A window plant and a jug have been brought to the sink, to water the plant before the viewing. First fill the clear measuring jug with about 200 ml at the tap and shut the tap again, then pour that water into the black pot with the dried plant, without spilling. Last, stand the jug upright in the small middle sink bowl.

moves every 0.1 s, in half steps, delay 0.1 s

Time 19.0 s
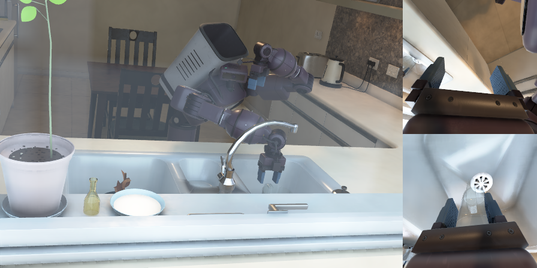C520 R601693662501600498596500527056e519636691 L590631789499600500549500587094e656626828

R434430483477500495500
R424440470471500493500
R418448459469500490500
R415454452469500490500e410522518
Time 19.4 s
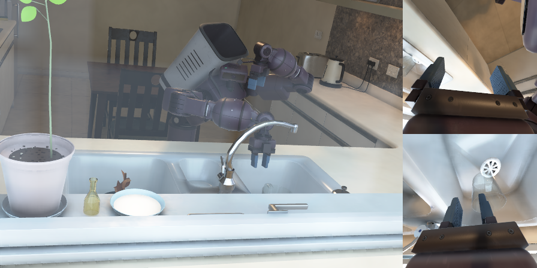C520 R587678659506598481596500527036e502637692 L590631789499600500549500587094e656626828

R416456448469500492500e416520521
R416456446469500492500
R417458444467500492500
R415458444468500490500
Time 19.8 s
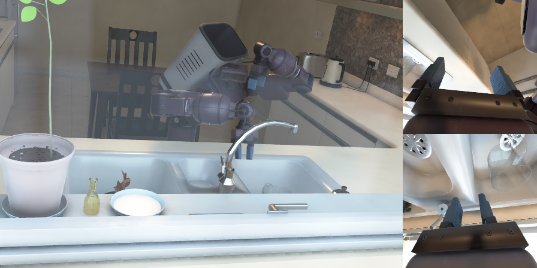C520 R569668648512591459596500527036e484642696 L590631789499600500549500587094e656626828

R419458445469500490500
R428468448473500493500e447516527
R446484451478500495500e462512521
R468504454485500495500
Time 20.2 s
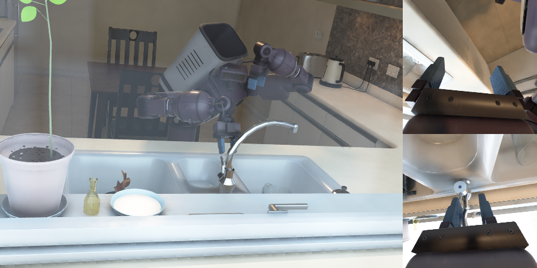C520 R552660637517578440596500527036e470647702 L590631789499600500549500587094e656626828

R489522457492500498500
R501532463
R508532469498500499500
R507526479
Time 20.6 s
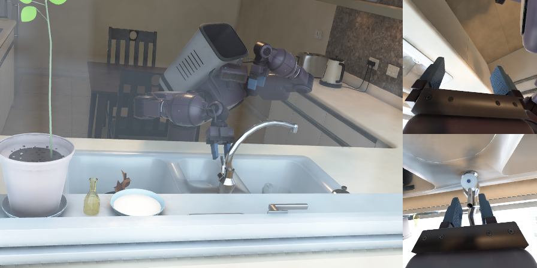C520 R548663628519574435596500527036e468649703 L590631789499600500549500587094e656626828

R504516487
R502508494
R501502498
hold
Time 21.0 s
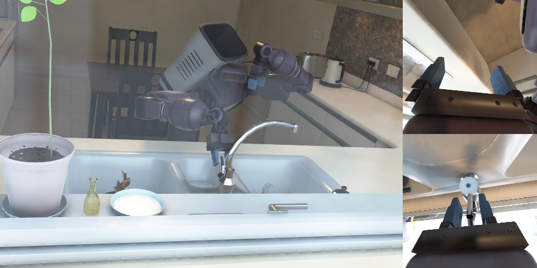C520 R549667624519573434596500527036e470649702 L590631789499600500549500587094e656626828

hold
Re499490502
Re499480504
R500500500e498472506
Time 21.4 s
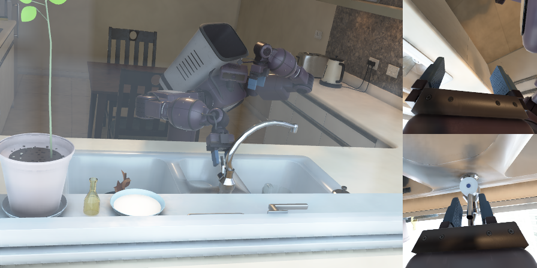C520 R549667624519573435596500527036e470648702 L590631789499600500549500587094e656626828

R500502500e501472504
Re501474504
Re501476504
Re501476504
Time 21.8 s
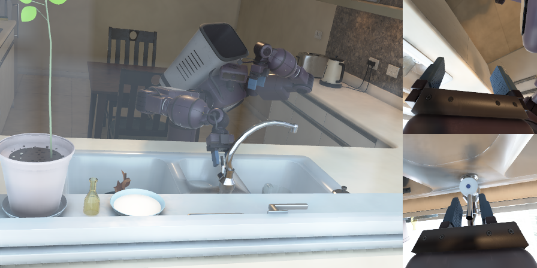C520 R549667624519573434596500527036e470641704 L590631789499600500549500587094e656626828

hold
hold
R500502500
hold
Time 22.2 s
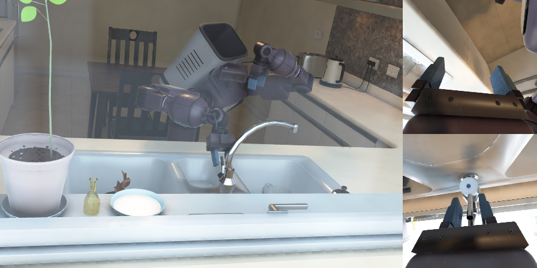C520 R549667624519573434596500527036e470639704 L590631789499600500549500587094e656626828

hold
R500500500502500501464
R498500499
R500498500
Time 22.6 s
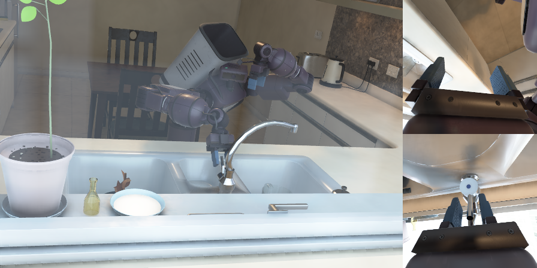C520 R549667624519574435596500527036e470639704 L590631789499600500549500587094e656626828

hold
R500500500501500498500
R494502498504500487500
R489502496509500471500
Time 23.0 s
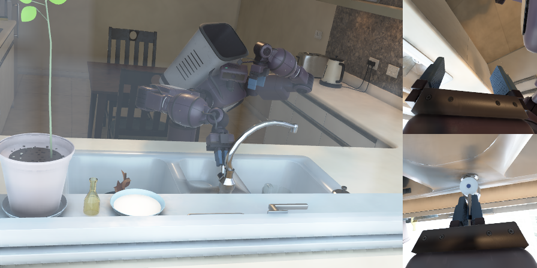C520 R548667624522573436596496527011e469640704 L590631789499600500549500587094e656626828

R487502496510500463500
R487504496510500463500e472516516
R487504496511500466500
R489506496511500466500
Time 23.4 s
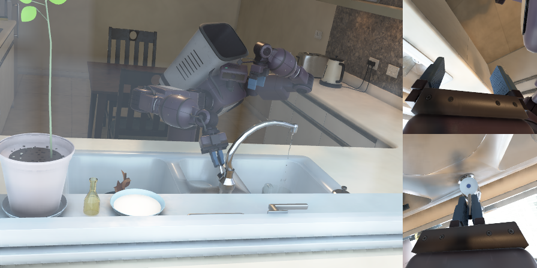C520 R546667623539570440592471527011e464643707 L590631789499600500549500587094e656626828

R489506496511500464500
R489508496511502464500
R489508496511502466500
R490508497510502468500
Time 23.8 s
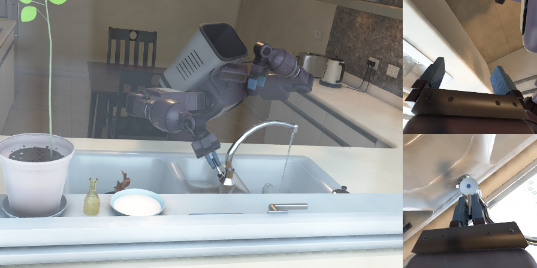C520 R543669623557562446581446523011e459649710 L590631789499600500549500587094e656626828

R494506498507502479500
hold
hold
hold
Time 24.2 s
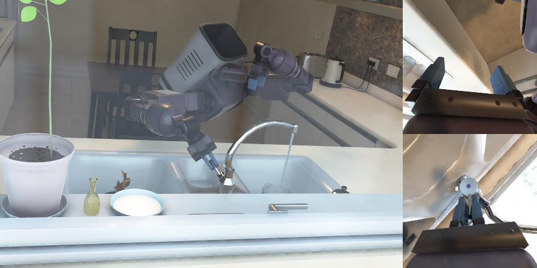C520 R542669622564556448573435521011e457654711 L590631789499600500549500587094e656626828

hold
hold
hold
hold
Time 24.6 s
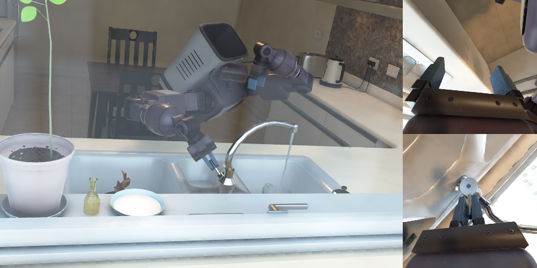C520 R542669622564556448573435521011e457654711 L590631789499600500549500587094e656626828

hold
hold
hold
hold
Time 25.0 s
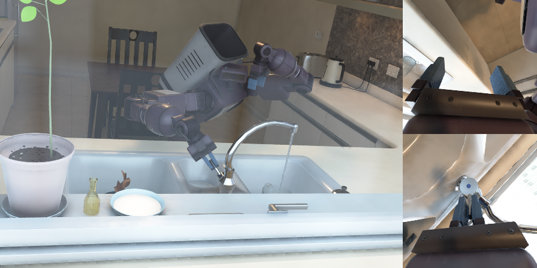C520 R542669622564556448573435521011e457654711 L590631789499600500549500587094e656626828

hold
hold
hold
hold
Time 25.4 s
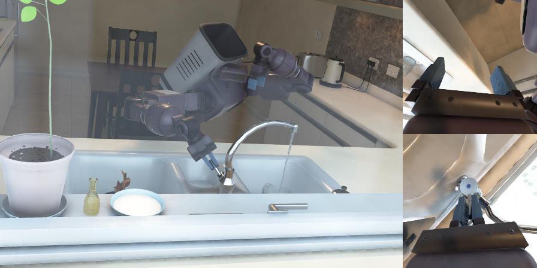C520 R542669622564556448573435521011e457654711 L590631789499600500549500587094e656626828

hold
hold
hold
hold
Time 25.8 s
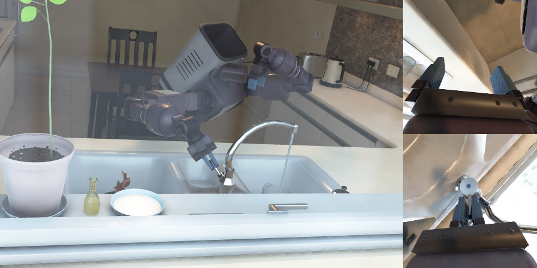C520 R542669622564556448573435521011e457654711 L590631789499600500549500587094e656626828

hold
hold
hold
R500500500499500502500
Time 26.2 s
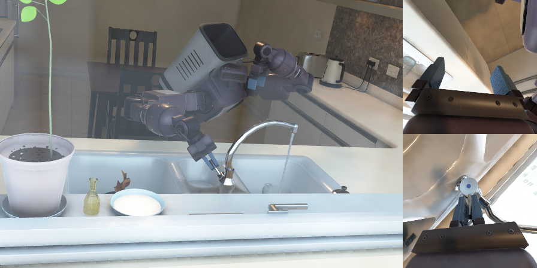C520 R542669622564556448573435521011e457654711 L590631789499600500549500587094e656626828

R504498501495500515500
R508496502490500531500
R511494504490500537500
R511496504490500537500
